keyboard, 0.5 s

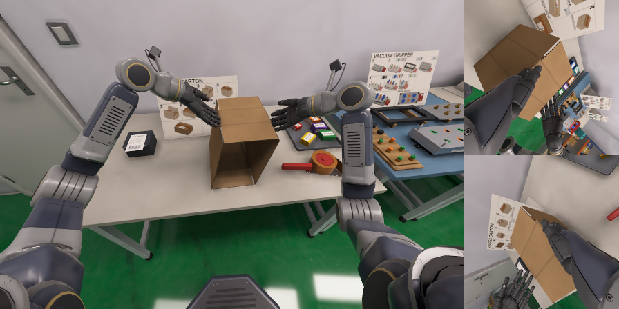R 114 291 486, -97 7 23, 19 81 56, 30, tips 56 104 74, 27 144 97, 4 153 102, -18 145 98, -40 122 85. L -26 246 477, 96 1 26, 11 -93 -35, 28, tips 55 -104 74, 27 -144 97, 4 -151 105, -18 -142 100, -40 -123 85. Base. Head -3 47. Camera 1373, 0 73 68, 100 0 0

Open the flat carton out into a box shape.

R> a80 r47 w3 i5 e1 l7 x1 ring 0 -1 -1 L> a25 r2 s2 z2 middle 0 -1 -1 ring 0 -2 -2
